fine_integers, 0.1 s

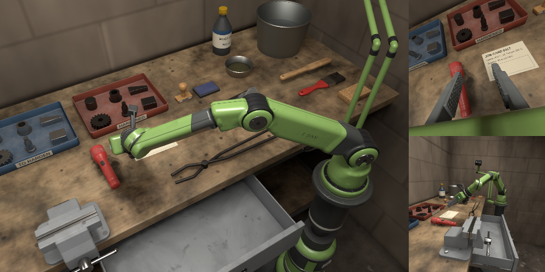R 635 61 1017, 50 -57 -65, -78 -62 -5, 55. Camera 240 698 1772, 17 -67 -72, -97 -24 0
63526,6114,101652,23200,-11621,11044,5526

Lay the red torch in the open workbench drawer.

66361,10064,99643,23949,-10947,11699,5526
